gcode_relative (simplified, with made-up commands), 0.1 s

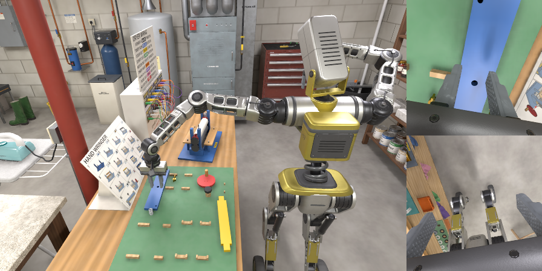R 395 -81 361, 0 0 -100, 0 -100 0, 110. L -85 707 64, 0 0 -100, 0 100 0, 34. Base. Camera -942 391 833, 86 9 -50, 8 -100 -4

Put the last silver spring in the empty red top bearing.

M100 (base) -3.0 0.0 0.0
